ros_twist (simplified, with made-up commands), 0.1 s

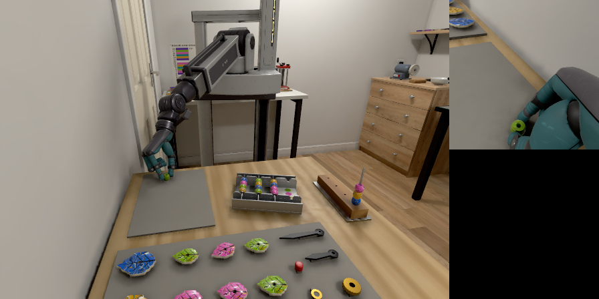R 634 -211 23, 29 31 -90, 72 -69 0, 2, tips 15 33 122, 16 63 122, 6 36 86, -8 31 78, -18 32 70. Camera 1247 -14 372, -92 -3 -40, -2 100 -2

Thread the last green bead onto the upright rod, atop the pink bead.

twist: {linear: {x: 0.003, y: 0.003, z: 0.051}, angular: {x: 0.00, y: 0.00, z: 0.00}}
gripper: {position: 0.000}
thumb: {thumb_x: 0.002, thumb_y: 0.018, thumb_z: -0.005}
index: {index_x: 0.005, index_y: -0.017, index_z: -0.005}
middle: {middle_x: 0.000, middle_y: 0.000, middle_z: 0.000}
ring: {ring_x: 0.000, ring_y: 0.000, ring_z: 0.000}
little: {little_x: 0.006, little_y: -0.005, little_z: -0.013}
